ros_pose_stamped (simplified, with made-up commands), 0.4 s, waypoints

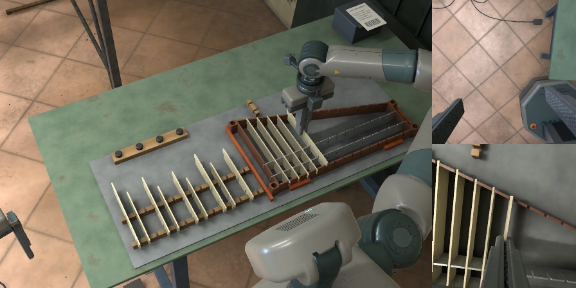R 501 -468 56, 0 0 -100, -21 -98 0, 2. L 505 364 238, 0 0 -100, 0 -100 0, 128. Base. Camera -139 324 1257, 49 -38 -79, -61 -79 0
right_pose: {position: {x: 0.5005, y: -0.4685, z: 0.0555}, orientation: {x: 0.994, y: -0.105, z: 0.000, w: 0.000}}
right_gripper: {position: 0.0019}
left_pose: {position: {x: 0.5051, y: 0.3636, z: 0.2383}, orientation: {x: 1.000, y: 0.000, z: -0.001, w: 0.000}}
left_gripper: {position: 0.1280}
base: {forward: 0.0000, left: 0.0000, turn_left: 0.000}

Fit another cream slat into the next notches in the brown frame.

right_pose: {position: {x: 0.5003, y: -0.4684, z: 0.0392}, orientation: {x: 0.995, y: -0.105, z: 0.001, w: 0.000}}
right_gripper: {position: 0.0000}
left_pose: {position: {x: 0.5049, y: 0.3637, z: 0.2384}, orientation: {x: 1.000, y: 0.000, z: -0.001, w: 0.000}}
base: {forward: 0.0000, left: -0.0001, turn_left: 0.000}
